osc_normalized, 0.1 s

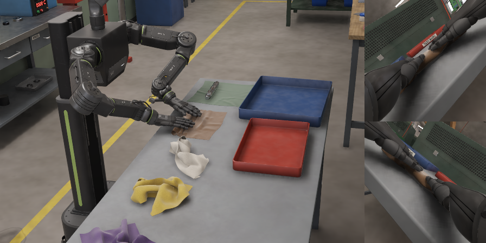R 442 -162 794, 30 22 -93, 90 26 35, 27, tips 47 87 64, 23 121 81, 4 131 84, -15 122 82, -33 104 71. L 444 -53 795, 30 -23 -93, -89 27 -36, 26, tips 47 -87 63, 22 -122 80, 3 -129 86, -15 -122 82, -33 -103 71. Base. Camera 1103 -1980 1757, -30 86 -43, 95 30 -5

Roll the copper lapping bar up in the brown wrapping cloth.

[-0.023, -0.004, 0.006, 0.000, 0.000, 0.000, 0.38, 0.000, 0.000, 0.000, 0.000, 0.000, 0.000, -0.007, -0.001, -0.008, 0.000, 0.000, 0.000, 0.000, 0.000, 0.000, -0.028, 0.004, 0.000, 0.000, 0.000, 0.000, 0.39, 0.000, 0.000, 0.000, -0.005, 0.006, 0.004, 0.000, 0.000, 0.000, 0.000, 0.000, 0.000, 0.000, 0.000, 0.000, 0.000, 0.000, 0.000]
